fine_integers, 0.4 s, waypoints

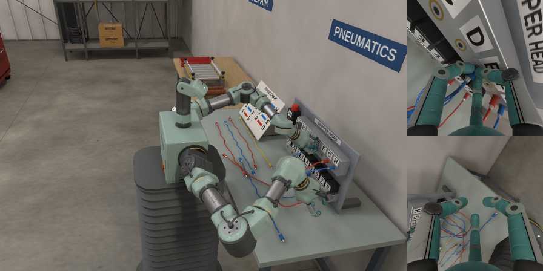R 450 -432 328, 61 0 -79, -79 0 -61, 32, tips 0 -24 146, 21 12 147, -20 12 147. L 700 13 258, 81 -1 -59, 59 -1 81, 8, tips 0 8 140, 14 -2 143, -14 -2 143. Base. Camera -152 -1137 1112, 20 83 -52, 98 -21 4
44977,-43170,32821,-18401,18389,-6283,3176,0,-2391,14645,2084,1221,14678,-2047,1170,14663,69970,1283,25820,16683,16401,8370,752,0,785,14048,1359,-208,14334,-1354,-199,14315,0,0,0

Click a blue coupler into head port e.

45030,-43175,32785,-18412,18399,-6278,3129,0,-2427,14711,2058,1201,14667,-2030,1160,14661,69470,1352,25882,16712,16410,8356,1558,0,1328,14160,1681,-548,14378,-1639,-491,14306,0,0,0
